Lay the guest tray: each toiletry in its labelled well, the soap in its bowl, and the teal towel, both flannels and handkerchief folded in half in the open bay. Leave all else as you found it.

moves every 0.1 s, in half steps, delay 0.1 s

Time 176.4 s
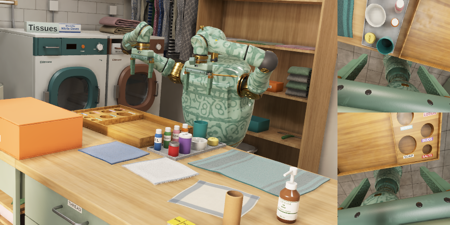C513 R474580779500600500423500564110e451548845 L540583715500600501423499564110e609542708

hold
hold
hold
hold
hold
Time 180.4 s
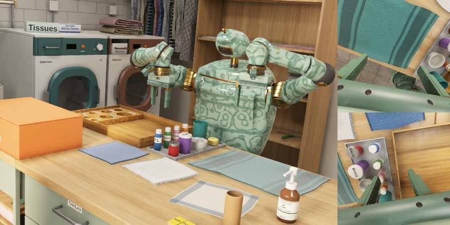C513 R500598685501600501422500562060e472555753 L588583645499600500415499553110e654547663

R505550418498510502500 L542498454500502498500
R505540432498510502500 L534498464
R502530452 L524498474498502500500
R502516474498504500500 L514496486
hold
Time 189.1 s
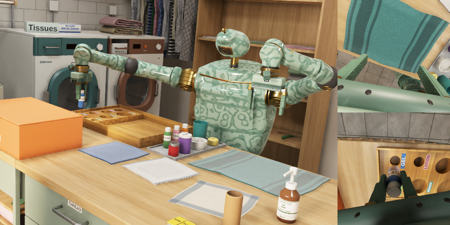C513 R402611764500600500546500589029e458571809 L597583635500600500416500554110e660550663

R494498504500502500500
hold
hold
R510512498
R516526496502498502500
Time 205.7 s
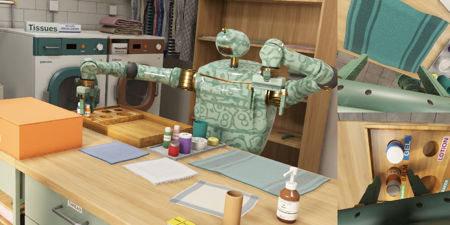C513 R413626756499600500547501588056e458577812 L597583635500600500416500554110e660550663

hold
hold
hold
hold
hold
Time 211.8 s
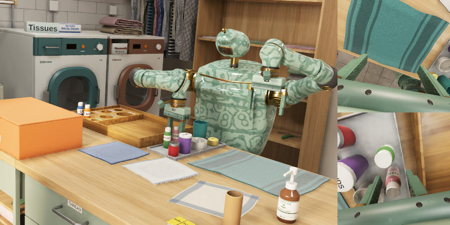C513 R519628688500600500427500568053e473575744 L597583635500600500416500554110e660550663

R500498500500500500497
hold
R500498502500500500497
hold
R500498502500500500497
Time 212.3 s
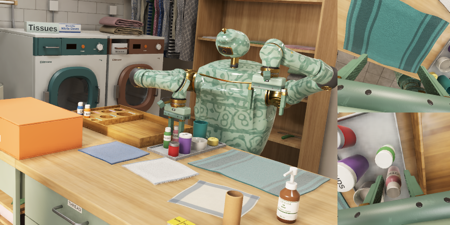C513 R519627688500600500427500568044e473575744 L597583635500600500416500554110e660550663

hold
R500500500500500500497
hold
R502500502500500500497
hold
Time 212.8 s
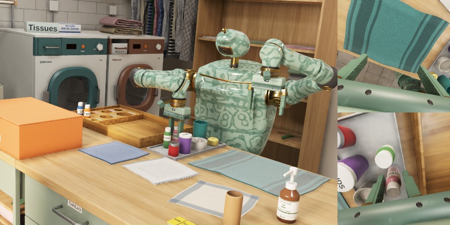C513 R519627688500600500427500568038e473575744 L597583635500600500416500554110e660550663

R500498502500500500497
hold
R500498500500500500497
hold
R502500502500500500497
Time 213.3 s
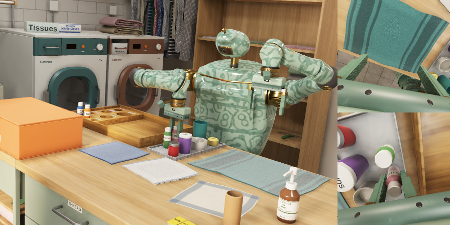C513 R519627688500600500427500568030e473575744 L597583635500600500416500554110e660550663

hold
hold
hold
R500476502e500494500
R500452502
R500434502
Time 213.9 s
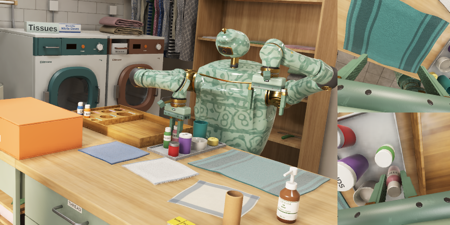C513 R519626688500600500427500568029e473574744 L597583635500600500416500554110e660550663

R498430504
R494448508500506500500
R486470512500516500500
R474484524500524500500
R460488534500528500500
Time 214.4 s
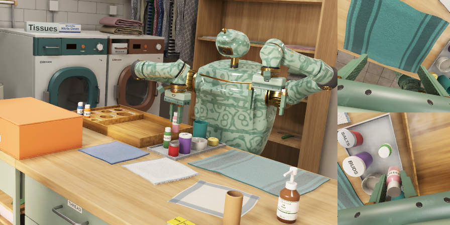C513 R517612689500600500430500572029e473566746 L597583635500600500416500554110e660550663

R446490548500530500500
R436490555500530500500
R425492563500528500500
R419494567500528500500e461510586
R415496571502530500500e465510592
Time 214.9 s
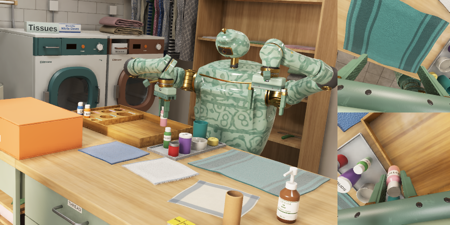C513 R502610701500600499451501587029e464567762 L597583635500600500416500554110e660550663

R413496571502530500500e471510596
R415496571502530500500
R419496569500528500500
R423498567500526500500
R429500561500524500500
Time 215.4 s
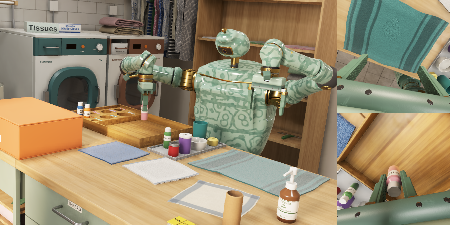C513 R480609720501600500477501597029e457569787 L597583635500600500416500554110e660550663

R429500561502522502500
R429500563502522502500
R427498565500520500500
R427500567500520500500
R425500567500520502500
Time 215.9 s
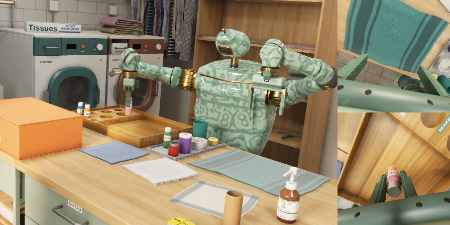C513 R461609736501600499497501600029e457572807 L597583635500600500416500554110e660550663

R427500565502520500500
R427500565502520500500
R429500565500520500500
R429500565500520502500
R433500561502520502500
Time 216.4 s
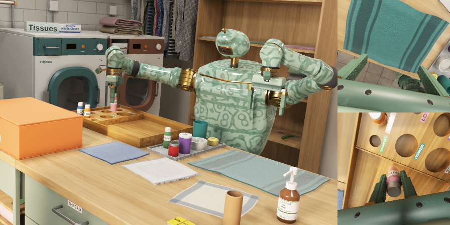C513 R442609754501600499515500599029e461576821 L597583635500600500416500554110e660550663

R438502557502520500500
R442502554500520500500
R446502550500520502500
R450502546500520502500
R456504540502518502500
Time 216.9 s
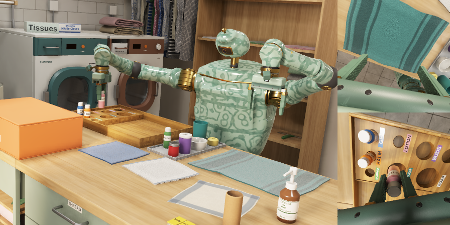C513 R426610769501600499533500594029e463578826 L597583635500600500416500554110e660550663

R464508536502516500500
R470520530500512500500
R474532526500508502500
R480532518500506502500
R486524512
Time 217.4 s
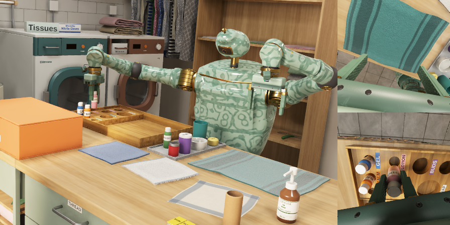C513 R416615778500600500545500589029e464579828 L597583635500600500416500554110e660550663

R494512506
hold
hold
R502502502
R504504504
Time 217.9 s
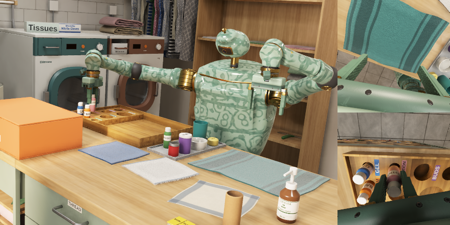C513 R414618779500600500547500589029e464580829 L597583635500600500416500554110e660550663

R504506504
R502506502
R500512500
R502516500
R502520500
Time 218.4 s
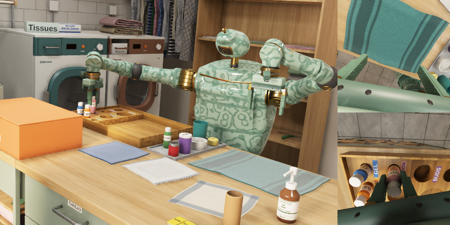C513 R415621780500600500546500589029e465580830 L597583635500600500416500554110e660550663

R500518502
R500518502
R500518500
R502512500
hold
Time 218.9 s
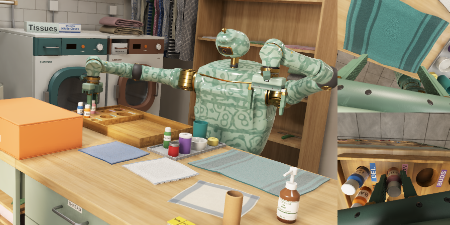C513 R415626780500600500546500589029e465581831 L597583635500600500416500554110e660550663

hold
hold
R500498500500500500527
hold
hold
hold
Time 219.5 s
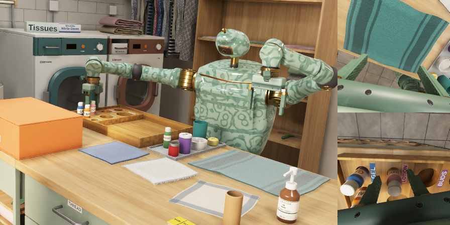C513 R415626780500600500546500589056e465581831 L597583635500600500416500554110e660550663

hold
hold
hold
hold
hold
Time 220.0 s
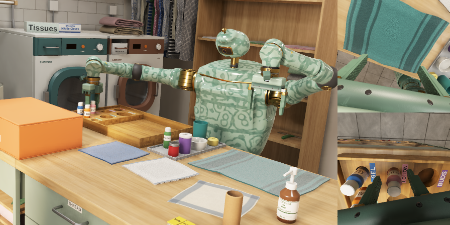C513 R415626780500600500546500589056e465581831 L597583635500600500416500554110e660550663

R500476502
R500452502
R502432502
R502430502
R504444498500496500500
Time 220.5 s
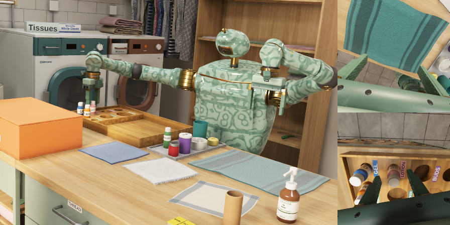C513 R415618780500600500546500589056e465580830 L597583635500600500416500554110e660550663

R506464494500490500500
R514480488500484500500
R522488476500482500500
R534490464502480500500
R544490452502478500500
